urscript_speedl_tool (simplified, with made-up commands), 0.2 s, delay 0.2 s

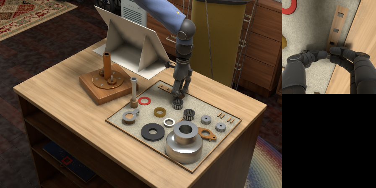R 189 1154 1460, -2 100 -1, 48 2 88, 4, tips 0 -15 158, 15 11 159, -15 13 160. Base. Camera 1175, 0 62 78, 100 0 0

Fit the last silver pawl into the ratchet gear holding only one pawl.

speedl(in_tool([0.001, -0.001, -0.035, 0.00, 0.00, 0.00]), a=5)
rq_move(253)
set_thumb([0.000, 0.000, 0.000])
set_index([0.000, 0.000, 0.000])
set_middle([0.000, 0.000, 0.000])
set_base([0.000, 0.000, 0.00])
